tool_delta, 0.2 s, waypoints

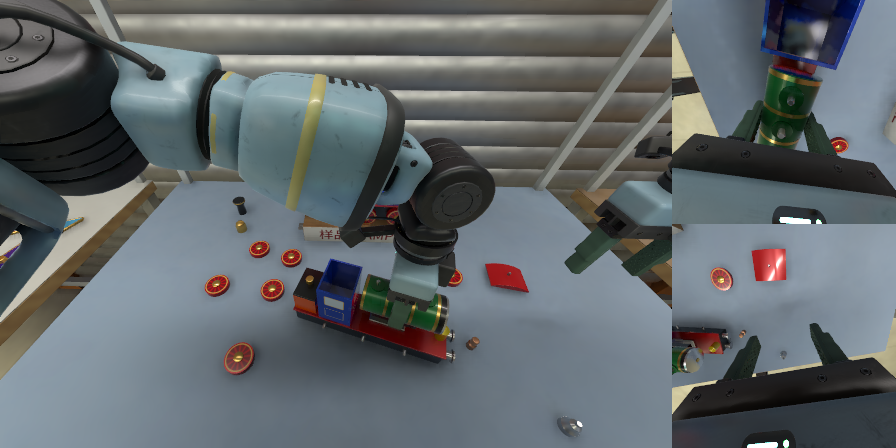R 375 268 203, -1 100 0, 100 1 -4, 70. L 97 340 185, -3 100 -7, 33 7 94, 54. Base. Camera 447, 0 69 73, 100 0 0

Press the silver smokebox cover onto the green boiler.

R500500500500500500501 L504499505500500499490 B500500500
